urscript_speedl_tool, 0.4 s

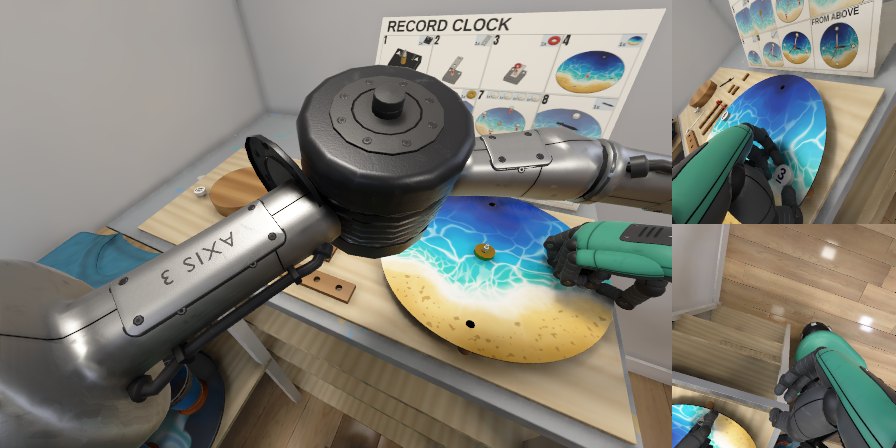R 408 252 -8, -61 40 68, 28 92 -29, 14, tips 15 32 125, 21 62 126, 4 62 126, -12 61 122, -28 64 109. L 290 340 194, 0 100 0, 59 0 -80, 16, tips 18 -25 107, 17 -68 108, 6 -44 67, -10 -42 60, -21 -40 54. Base. Head 23 32. Camera 369, -7 71 70, 100 10 0

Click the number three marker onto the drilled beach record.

speedl(in_tool([0.000, 0.000, 0.000, 0.00, 0.00, 0.00]), a=5) # right
rq_move(216) # right
set_thumb([0.000, 0.000, 0.000]) # right
set_index([0.000, 0.000, 0.000]) # right
set_middle([0.000, 0.000, 0.000]) # right
set_ring([0.000, 0.000, 0.000]) # right
set_little([0.000, 0.000, 0.000]) # right
speedl(in_tool([0.001, 0.001, -0.026, 0.00, 0.00, 0.00]), a=5) # left
rq_move(212) # left
set_thumb([0.000, 0.000, 0.000]) # left
set_index([0.000, 0.000, 0.000]) # left
set_middle([0.000, 0.000, 0.005]) # left
set_ring([0.000, 0.000, 0.005]) # left
set_little([-0.001, 0.000, 0.005]) # left
set_base([0.000, 0.000, 0.000])
set_head([0.00, 0.00])
